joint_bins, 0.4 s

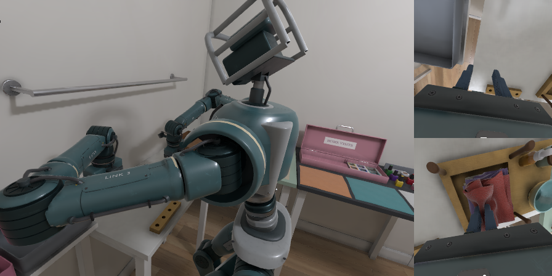R joints 95 42 -115 119 -104 83 -101, 387 -210 93, 7 -26 -96, -1 -97 26, 10. L joints 79 45 -84 110 -99 91 64, 428 173 138, 1 0 -100, -1 -100 0, 44. Torso joints 392. Base. Camera -44 586 586, 31 -88 -36, -93 -37 10

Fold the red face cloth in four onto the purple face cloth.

128 130 130 129 129 125 127 106 128 128 128 128 128 128 128 101 128 128 128 128
